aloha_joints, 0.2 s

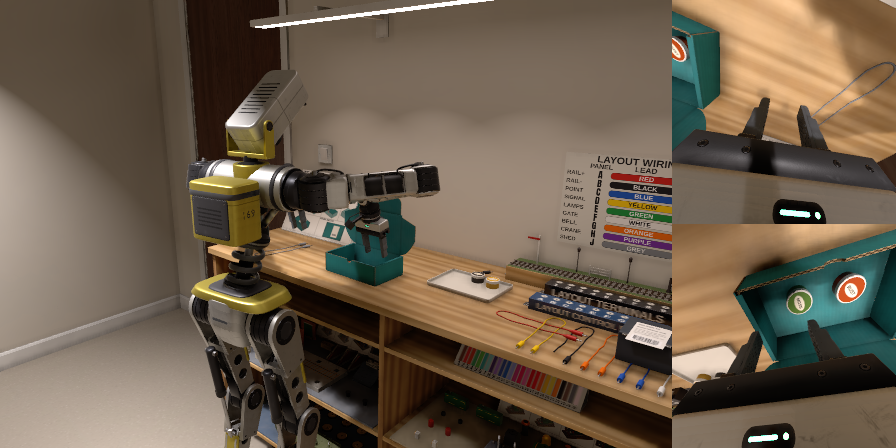R joints 96 47 -112 116 73 -71 84, 428 -186 102, 22 -4 -98, 19 98 0, 64. L joints 77 48 -81 110 77 -83 60, 449 164 136, 16 -11 -98, 4 99 -10, 40. Torso joints 471. Base. Camera -1011 -1020 647, 79 55 -26, 57 -82 -1
[1.346, 0.833, -1.409, 1.919, 1.338, -1.443, 1.046, 0.36, 1.683, 0.818, -1.952, 2.030, 1.275, -1.239, 1.475, 0.58, 0.471, 0.000, 0.000, 0.000]

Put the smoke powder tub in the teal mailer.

[1.346, 0.833, -1.409, 1.919, 1.338, -1.444, 1.046, 0.36, 1.711, 0.996, -1.947, 2.042, 1.343, -1.260, 1.329, 0.60, 0.471, 0.000, 0.000, 0.000]
